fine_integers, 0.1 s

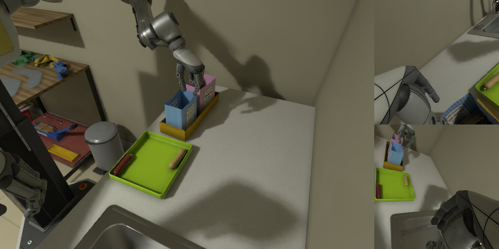R 580 -238 271, 0 0 -100, 70 71 0, 31, tips 15 27 134, 25 74 136, 6 74 135, -11 75 132. L 632 345 179, -1 -4 -100, -99 16 0, 17, tips 15 -27 134, 17 -74 136, 6 -47 80, -11 -44 71. Base. Camera 929 -298 607, -33 69 -64, 91 42 -1
57968,-23817,27101,11927,29030,-64,3079,1473,2725,13408,2462,7436,13565,643,7413,13504,-1137,7476,13151,63150,34512,17916,20233,-23656,391,1743,1464,-2686,13441,1657,-7422,13569,647,-4675,8015,-1109,-4382,7128,0,0,0

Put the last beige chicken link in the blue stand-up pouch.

57927,-23840,27137,11926,29025,-60,3084,1452,2759,13408,2460,7443,13563,641,7370,13502,-1135,7433,13148,63711,28998,17709,20306,-23578,386,1735,1495,-2677,13441,1637,-7450,13567,632,-4671,7933,-1107,-4382,7137,-6,10,1
